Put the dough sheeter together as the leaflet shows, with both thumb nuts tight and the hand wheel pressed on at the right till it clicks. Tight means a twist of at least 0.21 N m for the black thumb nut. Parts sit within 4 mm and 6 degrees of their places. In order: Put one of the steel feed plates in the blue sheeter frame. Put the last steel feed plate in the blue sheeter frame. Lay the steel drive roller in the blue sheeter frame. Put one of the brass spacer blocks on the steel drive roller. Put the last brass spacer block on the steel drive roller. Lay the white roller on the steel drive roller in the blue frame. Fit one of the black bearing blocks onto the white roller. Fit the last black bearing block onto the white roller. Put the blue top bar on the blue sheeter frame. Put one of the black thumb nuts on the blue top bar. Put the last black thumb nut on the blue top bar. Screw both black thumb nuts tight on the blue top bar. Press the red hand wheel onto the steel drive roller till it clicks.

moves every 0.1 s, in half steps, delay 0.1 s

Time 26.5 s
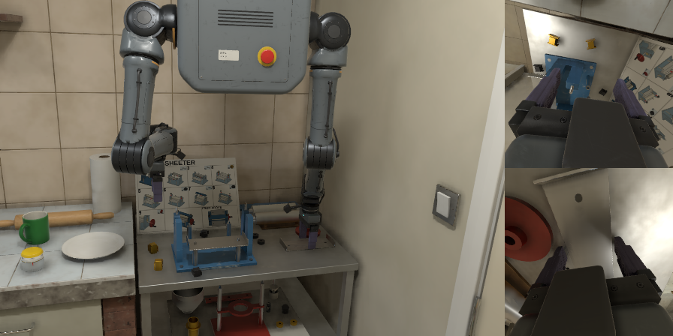C517 R560693641500600500526500403084e553583569 L421640615500600500474500597094e425579529

hold
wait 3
R499502499500500500460
R499502499500500500460
R499502499500500500460
hold
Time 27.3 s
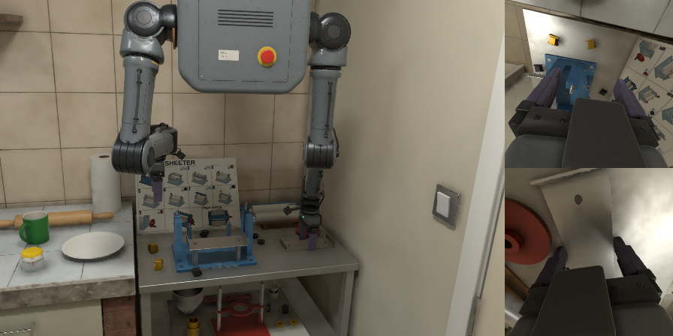C517 R560695641500600500526500403080e553583570 L421640615500600500474500597094e425579529

R499502499500500500490
R499502499500500500490
R499486499500500500490
R499460499
R500436500e504498457
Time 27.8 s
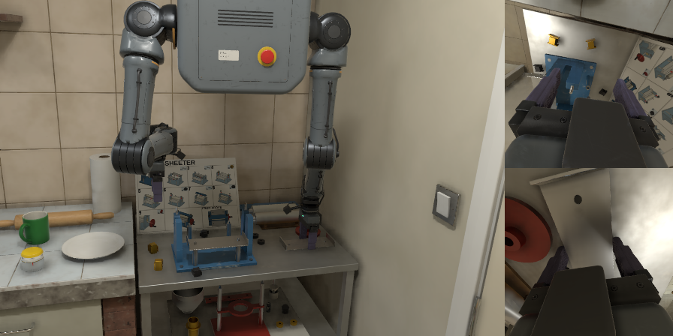C517 R560691640500600500526500403079e552583567 L421640614500600500474500597094e425579529

R501422501
R503426500
R500442500
R499462501
hold
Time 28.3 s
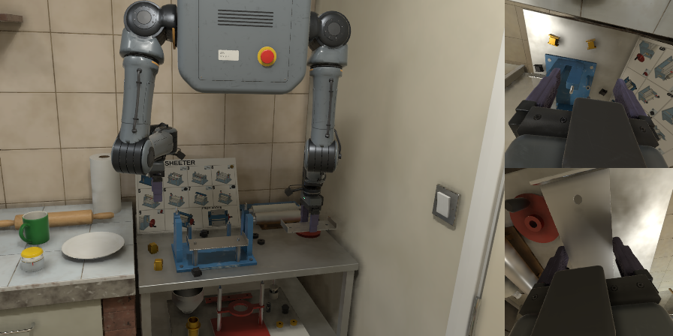C517 R560674640500600500526500403079e552582558 L421640614500600500474500597094e425579529

hold
hold
R501498501
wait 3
R500498503
hold
hold
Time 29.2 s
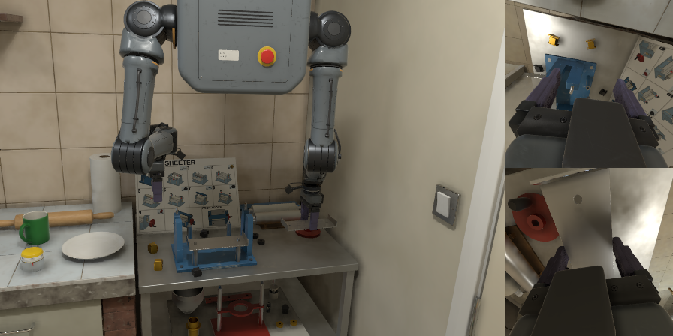C517 R560673641500600500526500403079e552583558 L421640614500600500474500597094e425579528

hold
B501500500
B508503500
B521509501
B535514501
B545518501
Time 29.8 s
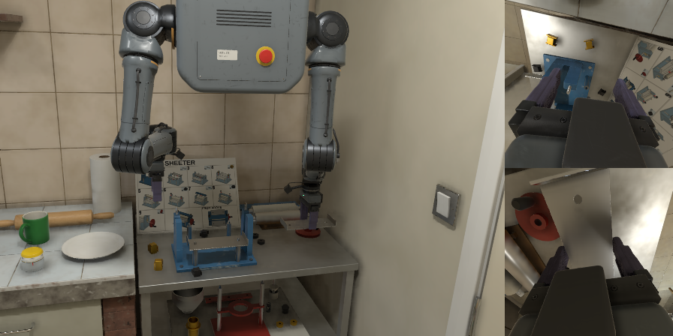C517 R558674646500600500526500403079e547583566 L418640619500600500474500597094e420579536

B550521500
B550521500
R499500499 B544518501
B534514501
B521508500
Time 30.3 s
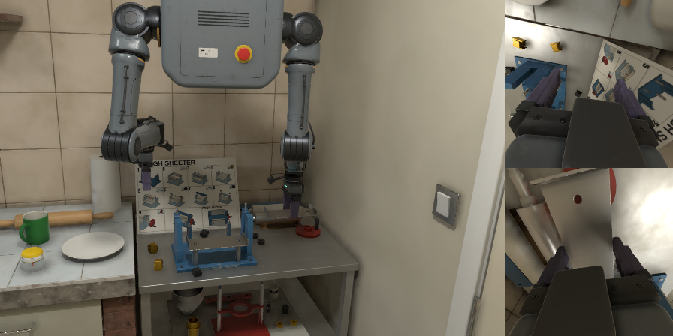C517 R543673671500600500526500403079e534583589 L404640644500600500474500596094e407579559

hold
hold
hold
hold
hold
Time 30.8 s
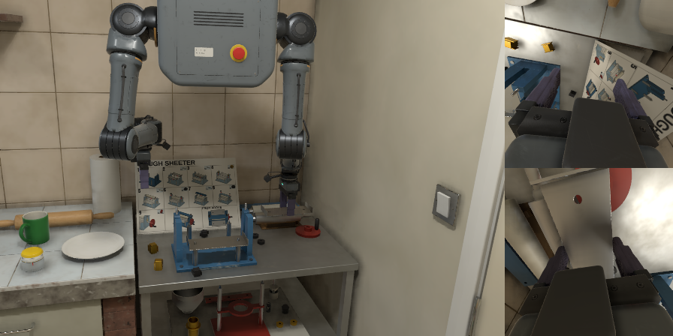C517 R542674673500600500526500403079e533583591 L402640647500600500474500596094e406579561

hold
R477494495
R449486491
R427482485
R419480482
